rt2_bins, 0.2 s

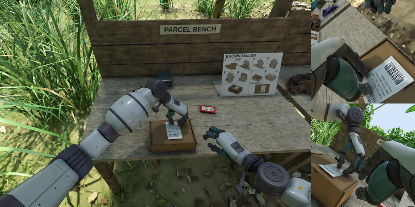R 467 -246 154, 56 28 -78, 69 35 63, 18, tips 22 39 153, 29 77 154, 6 78 154. L 617 -113 100, 0 1 -100, 2 100 1, 19, tips 21 -39 153, 30 -80 155, 6 -77 154. Base. Head 0 46. Camera 111 0 766, 70 0 -72, 0 -100 0

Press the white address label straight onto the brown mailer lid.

0 128 126 129 129 131 130 216 128 128 128 128 128 128 128 128 128 128 128 128 128 128 128 206 128 128 128 128 129 128 128 128 128 128 128 128 128 128
